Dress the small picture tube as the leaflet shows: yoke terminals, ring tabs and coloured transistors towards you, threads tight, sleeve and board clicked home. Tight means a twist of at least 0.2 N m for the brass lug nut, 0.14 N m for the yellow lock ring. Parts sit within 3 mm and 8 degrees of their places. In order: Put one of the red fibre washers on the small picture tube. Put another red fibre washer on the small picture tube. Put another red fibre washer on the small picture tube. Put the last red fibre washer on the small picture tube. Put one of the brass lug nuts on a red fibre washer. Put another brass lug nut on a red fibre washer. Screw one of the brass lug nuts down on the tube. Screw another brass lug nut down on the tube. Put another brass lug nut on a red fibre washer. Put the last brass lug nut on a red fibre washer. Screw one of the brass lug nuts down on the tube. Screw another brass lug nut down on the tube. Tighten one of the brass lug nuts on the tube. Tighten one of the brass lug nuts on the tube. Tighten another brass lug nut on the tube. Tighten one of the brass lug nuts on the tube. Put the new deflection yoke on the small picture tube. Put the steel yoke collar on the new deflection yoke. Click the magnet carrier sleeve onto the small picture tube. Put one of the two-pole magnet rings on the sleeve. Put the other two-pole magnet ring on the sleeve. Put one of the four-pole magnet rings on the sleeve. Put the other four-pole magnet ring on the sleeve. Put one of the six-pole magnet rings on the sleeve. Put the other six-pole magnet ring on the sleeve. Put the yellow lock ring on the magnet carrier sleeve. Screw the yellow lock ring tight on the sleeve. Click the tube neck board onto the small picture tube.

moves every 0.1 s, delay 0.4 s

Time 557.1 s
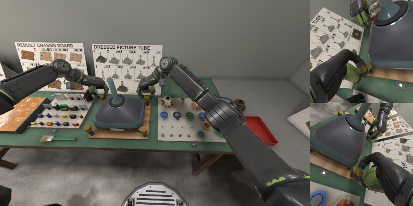C548 R490618366500600500401500512032t515523624i523570625m506570626r490540566l478539560e558582308 L427618368500600501413500450016t516472624i524440626m506442625r490457556l478458551e385562286 E502547

L501499499500504500500
L501498499500508500500
L501498499500509500500
L501498499500508500500t494471488m499509496
L501498498500505500500
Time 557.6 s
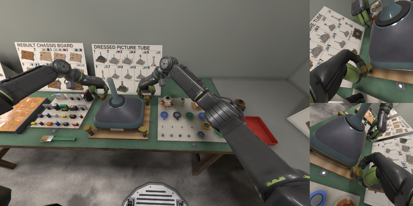C548 R490618366500600500401500512032t515523624i523570625m506570626r490540566l478539560e558583308 L427618368500600500415500448016t515472624i524440626m506441625r490457556l478458551e385562286 E502547

L502498498500503500500
Lt505475491i497518493
L501498497t516480493i497519493m500512494
Lt514490498
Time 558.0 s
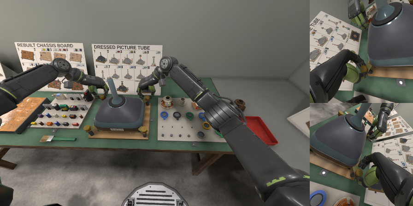C548 R489618366500600500401500512032t515523624i523570625m506570626r490540566l478539560e558583308 L426617368500600500410500457016t515472624i524440626m506441625r490457556l478458551e387562288 E502547

Rt500504500i500496500m500494499 Lt512491498
R501499498 L497497496t510498501i498508497m499505497r500501502l500500501
Rt500504500i500496500m500495500 L497495495t507512505i499496499m500495500r500502507l501502505
Rt500504500i500496500m500496500 L497492495t505522506i500488500m500487501r500502506
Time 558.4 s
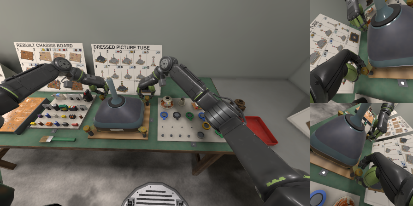C548 R489618366500600500401500512032t515523624i523570625m506570626r490540566l478539560e557582307 L427617368501600500409501459000t503452616i523445625m506445624r490457556l478458551e387562288 E502547

R501498497t500499500i500496500m500496500 L498490496t506523506i501487500m500488501l501502506
Ri500496500m500495500 L500492496t513521505i500489500r500500502
Ri500496500m500498500 L501493499t508508502i500496500r500500502l500500503
Ri500496500m500501500 L501495500t504501501i499500500r500500502
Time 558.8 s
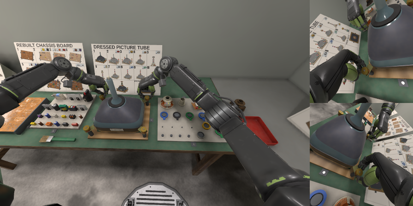C548 R489618366500600500401500512025t515526624i523566625m506565625r490540566l478539560e558583307 L427616368501600500409501459000t504453618i524443625m507443624r490459558l478459553e387562288 E502547

Ri500496500 L501497500r500500502l500500501
Rt500502500i500501500m500499500 Lr500500502
Rt501512498i499496498m500493498r500500498l501500499
Rt502518495i499492497m499490496r500500497l501500497
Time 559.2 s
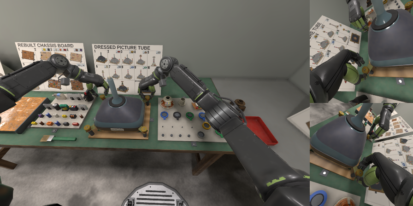C548 R490618366500600500401500512022t515525624i523562625m506562626r490540566l478539560e558583308 L427613368501600500409501459032t515478624i524430625m507431625r490459563l479461559e387561288 E502547

Rt502520494i498490496m499490495
Rt502520493i498490496m499489495r500500497l501500497
Rt502521493i498489496m500488495r500500497l501500498
R501498500500501500500t503525491i498487495m500486494l501500498
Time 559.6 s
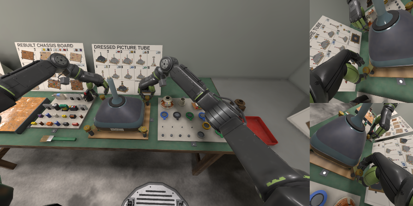C548 R490618366500600500401500512019t515527624i524560625m507561625r490540565l479539559e558583308 L426613368501600500409500459029t515476625i523431625m507431625r490460566l479461559e387561288 E502547

R501498500500506500500t503528490i498486495m499485493r500500497l500500498
R501498499500511500500l500500498
R501498499500514500500t503529489r500501497l500500498
R501499500500514500500t505528489l500501498
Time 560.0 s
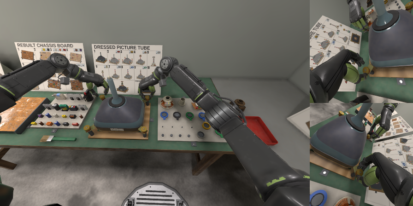C548 R490618366500600500401500512017t515528624i524560625m506561625r490540562l479539556e558583307 L426613368501600500409500459029t515476625i523431625m507431625r490460566l479461559e387561288 E502547

R502499500501514500500
R502498500501514500500m500485493r500501498l500501499
R501498500500514500500
R501499500500515500500
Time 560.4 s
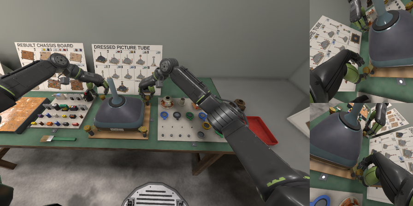C548 R490618366500600500404500528016t512528624i525558625m505561625r490540559l479540553e560585307 L426613368501600500409500459029t515476625i523431625m507431625r490460566l479461559e387561288 E502547

R502499500500515500500t507528490i496486495r499501499l500501499
R502499500500514500500
R502499500500514500500t509528489r499502499
R502499500500514500500
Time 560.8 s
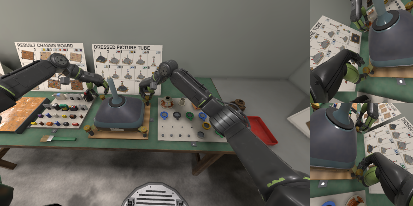C548 R490618366500600500412500547016t512529624i525559625m505561625r490541557l479541552e563587306 L426613368501600500409500459029t515476625i523431625m507431625r490460566l479461559e387561288 E502547

R502499501500511500500
R503499501500508500500
R503499500500506499500
R503499501500505499500
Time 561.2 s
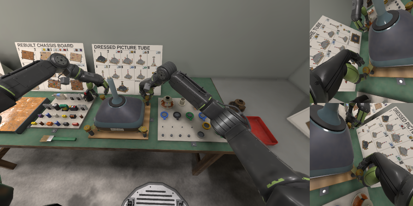C547 R490618366500600500423500564017t511528624i524559625m506561625r490543556l478542551e565589305 L427613368501600500409500459029t515476625i523431625m507431625r490460566l479461559e387561289 E502547

R504499501500505499500m500483492
R504499501500506500500
R504499501500510500500
R504499501500513499500
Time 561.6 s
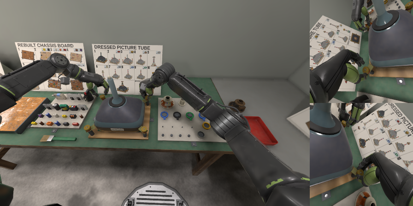C547 R489618366500600500431500572015t517529624i523557625m505561625r490543556l478542551e564590304 L427613368501600500409500459029t515476625i523431625m507431625r490460566l479461559e387561289 E502547

R504499501500514499500t503528490i498488495
R505499501500515499500
R505499501500515499500
R505499501500515499500
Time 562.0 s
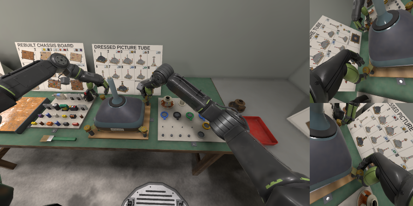C547 R489618366499600500439500579016t516529624i523557625m507562626r490543556l478542551e564590304 L427613368501600500409500459029t515476625i523431625m507431625r490460566l479461559e387561289 E502547

R505500501500515499500
R505500500500515499500t509529489i497490496m497481490
R505500500500512499500
R505500500500508499500
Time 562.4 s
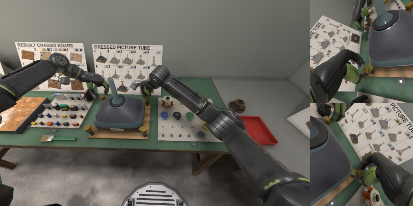C547 R489617366499600500456500590016t513528624i524556625m508563626r490543556l478542551e562591304 L427613368501600500409500459029t515476625i523431625m507431625r490460566l479461559e387561289 E502547

R504500500500506499500
R505500500499505499500
R502499499500498500500t501525490m499481491
hold
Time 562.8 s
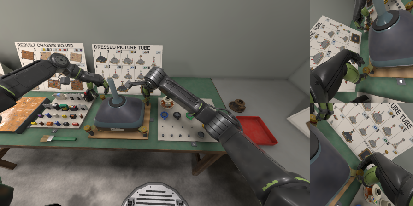C548 R489617366500600500472499596016t513529624i524557625m506562625r490543556l478542551e559592304 L427613368501600500409500459029t515476625i523431625m507431625r490460566l479461559e387561289 E502547

hold
hold
Rt500525490
hold
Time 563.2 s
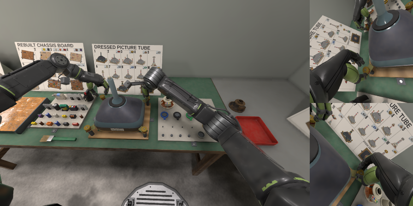C548 R489617366499600501473499596013t519531624i523556624m504562625r490543556l478542551e559592304 L427613368501600500409500459029t515476625i523431625m507431625r490460566l479461559e387561288 E502547

R503497499t500513496i499495498m502490496
R503494499t501500500i501500500m500499500
R503491499t500498500i500502500m499502500
R503489499t500496500i500504500m499504500
R502490499t498494500i500510500m500507499r500499502l500499501
R500493499t498496501i500510501m502505500r501496503l501497503
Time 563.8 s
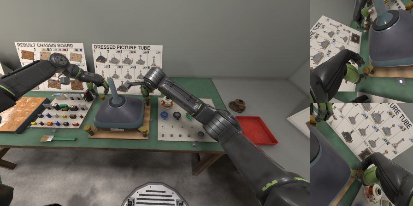C548 R489617366499600501473499596013t518531624i523556624m503562626r490543556l478542551e559592303 L427613368501600500409500459029t515476625i523431625m507431625r490460566l479461559e387561288 E502547

R499495499t497498501m503503500r500499505l500499504
R500497499t498500500i500503500r500499504l501499503
Rm502500500r500500506l500501504
Rt499500500i500501500r500499505l501499504
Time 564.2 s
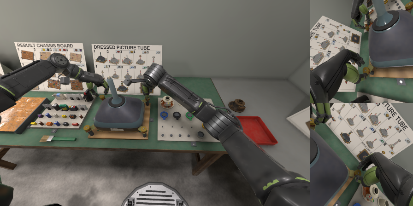C548 R489614366499600501473499596025t518526624i524563625m502567625r490542557l478541551e558591304 L426613368500600500409500459029t515476625i523431625m507431625r490460566l479461559e387561288 E502547

Rr500500504l501499504
R501499499500498500500t499498500i500502500m500502499r500500502
R501499499500496500500i500502500m500502500l500500501
R502499499500493500500
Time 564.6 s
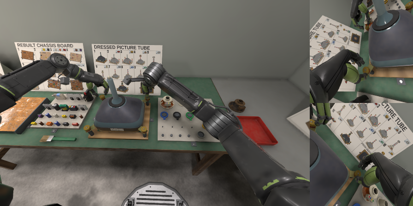C548 R489613366500600501473499596029t516525624i524568625m506569626r490540564l478540557e558590305 L427613368501600500409500459029t515476625i523431625m507431625r490460566l479461559e387561288 E502547

R502499499500489500500
R501499499500485500500
R501498499500483500500
R502498500500482500500
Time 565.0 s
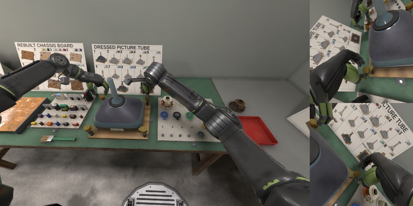C548 R489613366500600500469500595032t515523624i524570625m506570625r490540566l479539559e558590305 L427613368501600500409500459029t515476625i523431625m507431625r490460566l479461559e387561288 E502547

R502499500500481500500
R501500499500481500500
R501499499500481501500
R502499500500481500500
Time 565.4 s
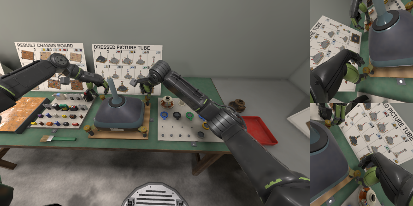C548 R489613366500600500448500586033t515523624i524570625m506571626r490540566l478539559e561590305 L427613368501600500409500459029t515476625i523431625m507431625r490460566l479461559e387561288 E502547

R502499500501482500500
R501499499500482500500
R501500499500482500500
R501500499500484500500
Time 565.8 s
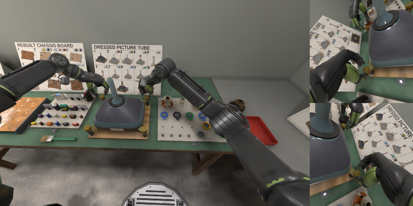C548 R489613366500600500426500567033t515523624i524570625m506571626r490540566l478539559e563588305 L426613368501600500409500459029t515476625i523431625m507431625r490460566l479461559e387561288 E502547

R501500499500488500500
R501502499500492500500
R501507499
R502509499
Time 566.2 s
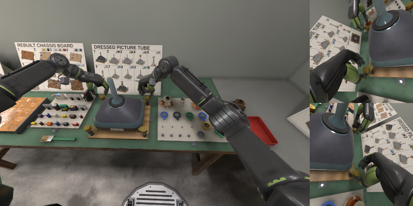C548 R490614366501600500411500545033t515523624i524570625m506571626r490540566l478539559e562586306 L426613368501600500409500459029t515476625i523431625m507431625r490460566l479461559e387561288 E502547

R501506499
R501502499
hold
hold
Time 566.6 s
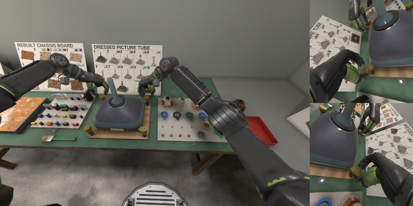C548 R490616366501600500407501536033t515523624i524570625m506571626r490540566l478539559e561586306 L426613368501600500409500459029t515476625i523431625m507431625r490460566l479461559e387561288 E502547

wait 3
R500500498t500505500i500496500m500494500
hold
R500500498t500505500i500496500m500494500
Rt500504500i500496500m500494500
Rt500499500i500496500m500494500
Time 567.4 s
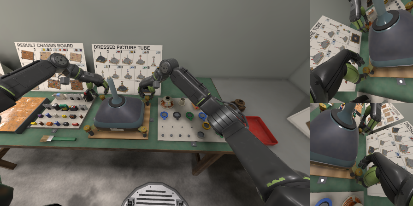C548 R490617366501600500407501536033t515523624i524570625m506571626r490540566l478539559e561587306 L426613368501600500409500459029t515476625i523431625m507431625r490460566l479461559e387561288 E502547

Ri500496500m500494500
Ri500495500m500499499
Ri500495500
Ri500495500
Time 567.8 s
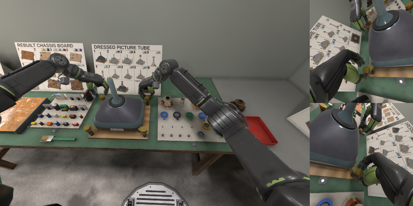C548 R490618366501600500407501536023t515527624i524566625m506564626r490540566l478539559e561587306 L426613368500600500409500459029t515476625i523431625m507431625r490460566l479461559e387561288 E502547

Rt501507499i499498499m500495499
Rt502519495i498493497m500490496r500500498l500500498
Rt503529490i497487494m499485493r500500497l501500497
Rt503527491i498487495
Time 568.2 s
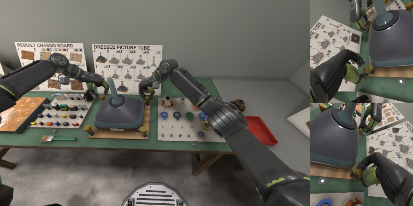C548 R490618366501600500407501536021t514525624i524561626m506562626r490540566l478539559e561587306 L426613368501600500409500459029t515476625i523431625m507431625r490460566l479461559e387561288 E502547

Rt502520493i499490496m500489495r500500497l501501497
Rt502520494r500500497
R501498499500505500500l501501498
R501498499500511500500r500500497l500500498
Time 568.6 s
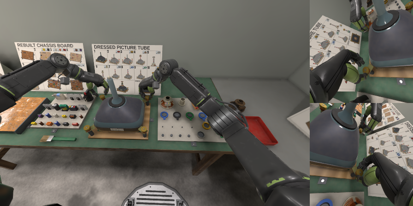C548 R490618366501600500407501536017t515528624i523560625m505560625r490540564l479539557e561587306 L427613368500600500409500459029t515476625i523431625m507431625r490460566l479461559e387561288 E502547

R501498499500513501500e505502499
R501498499500514501500r500501497l500500498
R501498499500514500500t504522493m499488495l500501498
R501498500501514500500t506525491i497490496m499486493
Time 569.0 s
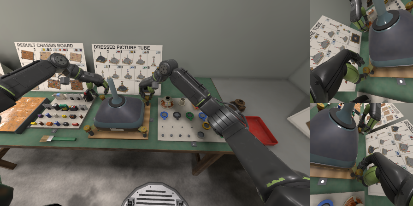C548 R490618366501600500409501541017t514528624i525559625m507560625r490540561l479540554e562587305 L427613368501600500409500459029t515476625i523431625m507431625r490460566l479461559e387561288 E502547

R502498500501514500500t508527490i497488496m498484492r499501499
R502498500500514500500t509529489m498483492l500501499
R502499500500514500500r500501499
R502498500500513500500t511528490i497488495r500501499
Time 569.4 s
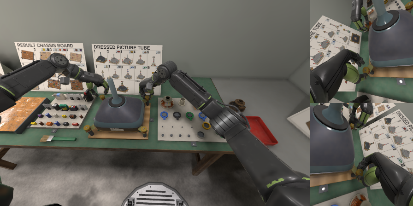C548 R490618366500600500419500559017t511528624i525559625m507561626r490541558l479541552e564589305 L426613368501600500409500459029t515476625i523431625m507431625r490460566l479461559e387561288 E502547

R502498500500510500500
R502499500500507499500
R501499499500500500500t513528489r500501499
hold
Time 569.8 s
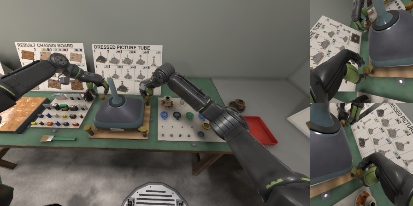C548 R490618366500600500432500574016t509529623i525558625m505561626r490542557l478542551e564590304 L427613368501600500409500459029t515476625i523431625m507431625r490460566l479461559e387561289 E502547

Rt515529489m500482491
R501498499500500500500
hold
Rt513525492i497489496m498484493 Lt500501500i500498500m500498500
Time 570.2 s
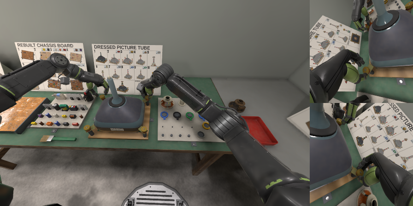C548 R489618366500600500436500577016t509529623i525558625m505561626r490543556l478542551e564591304 L427613368501600500409500459029t515476625i523431625m507431625r490460566l479461559e387561288 E502547

Rt505511497i498496498m499493497 L501498499500498500500
Rt500499500i500501500m500501500 L501498499500495500500
R501499499t500497500i500503500m501503500 L501499499500491500500
Rt501495500i500504500m500504500 L501499499500487500500
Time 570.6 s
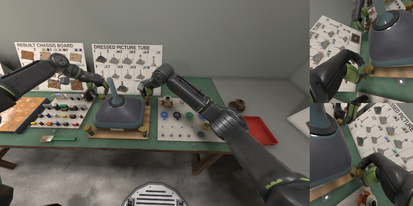C548 R489618366500600500435500576016t510529624i525558625m507561626r490543556l478542551e564591304 L426613368501600500409500459029t515476625i523431625m507431625r490460566l479461559e387561288 E502547

Rt503495500i500508500m500507499r500498504l500499503 L500498498500484500500
Rt504497500i499508500 L500498498500483500500
Rt504500501i499505501m500503500r500498507l501498506 L500499499500482500500
Rl500499504 L501500499500481500500
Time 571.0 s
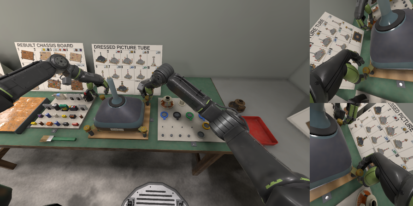C548 R490618366500600500435500576023t510526624i525562625m507565626r490543556l478542551e564591304 L427613368501600500415500448032t515477625i523429625m507429625r490460566l479461559e385561286 E502547

Rr500499504l500500503 L501500499501481500500
Rt501501500m500499500r500500502l500500502 L502499499501482500500
Rr500500502 L501499499500485500500
Rr500500502 L501500499500488500500e499494500
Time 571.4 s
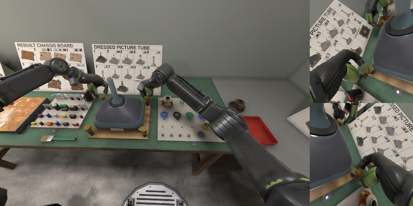C548 R490618366500600500436500576032t514523624i524569625m507570625r490541561l478540555e564591304 L426613368501600499429500429032t515477625i523429625m507429625r490460566l479461559e382560283 E502547

Rl501500501 L501504499500493500500
L501508499500497501500
L501508498
Rl500499501 L501505499500500500500
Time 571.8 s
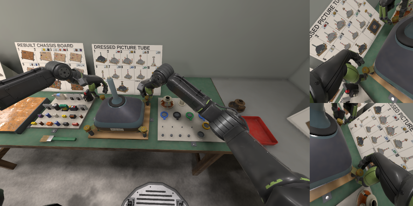C547 R489618366500600500436500576030t515524624i524569626m507569625r490540565l478540558e564591304 L426613368501600500449500414032t515477625i523429625m507429625r490460566l479461559e380558280 E502547

hold
L501499499
hold
hold
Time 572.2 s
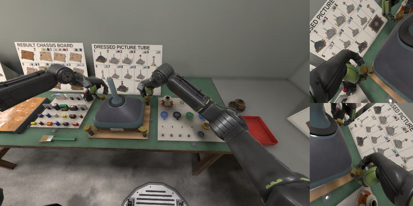C548 R489618366500600500436500576030t515524624i524569626m507569625r490540566l479540559e564591304 L426617368500600500453500412032t515477625i523429625m507429625r490460566l479461559e380557280 E502547

hold
L501499499t500494500i500504500m500505500
hold
Lt500494500i500504500m500505500
Lt500500499i500504500m500505500
L501499500i500504500m500505500
Li500504500m500505500
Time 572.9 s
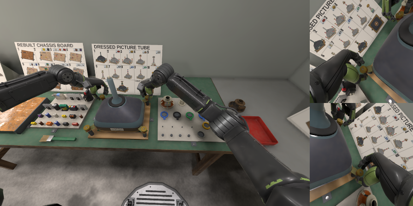C548 R489618366500600500436500576030t515525624i524569626m507569625r490540566l479539560e564591304 L426617368500600500453500412027t515474625i524431625m507432625r490460566l479461559e380558280 E502547

Li500504500m499500500
Lt499500500i500504500
Li500504500
Lt500496500i500501500m500503499
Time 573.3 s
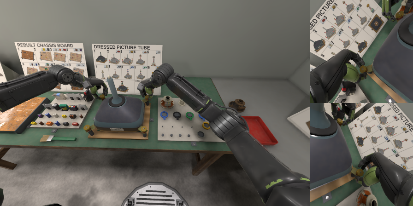C548 R489618366500600500436500576030t515525624i524569626m507569625r490540566l479539560e564591304 L426617368500600500453500412022t515474624i524436625m507437626r490460566l479461559e381558280 E502547

Lt501488497i499505498m500507497r500500498l500500498
Lt501485496i499506497m500508497r500500497l501500497
Lt501485496i499507497
Lt501483495i499508497m500508497r500500497l501499497
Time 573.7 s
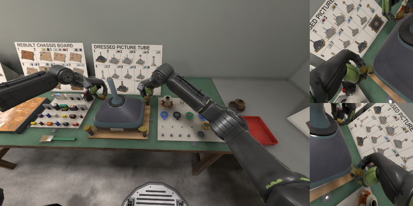C548 R489618366500600500436500576030t515525624i524569626m507569625r490540566l479539560e564591304 L426617368500600500453500412021t515474624i524439626m506438625r490460566l479461559e380558280 E502547

Lt502480494i498510497m500510496r500500497
Ll500500498
Li498510497m499511496r500500497l500500498
L502498498t501480494l500500498
hold
L501498499r500499498l500499498
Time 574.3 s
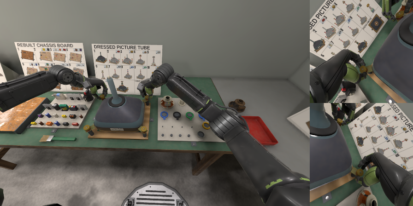C548 R489618366500600500436500576030t515525624i524569626m507569625r490540566l479539560e564591304 L426617368500600500453500412018t516472624i524440625m506439625r490460561l479460555e380558280 E502547

hold
Lm500510496
L501498499500503500500r499499499l500499499
L501498499500508500500
